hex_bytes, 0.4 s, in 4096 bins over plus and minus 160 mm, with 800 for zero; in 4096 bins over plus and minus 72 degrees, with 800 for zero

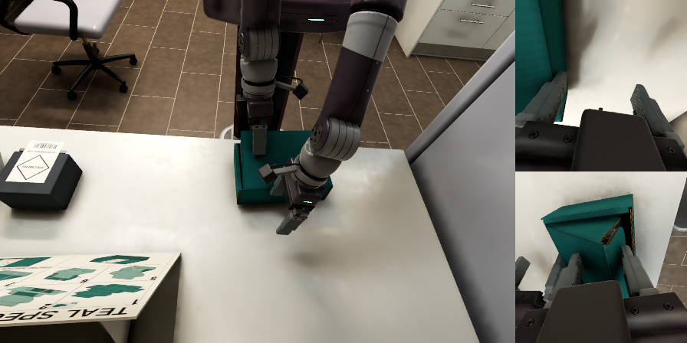R 49 484 412, 9 96 -25, -8 26 96, 53. L 105 532 261, -24 96 -12, 9 -10 -99, 89. Base. Camera 607, 8 83 56, 99 -10 0

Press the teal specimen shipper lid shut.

8129098F58127F88025998008008008008008000B8800800800
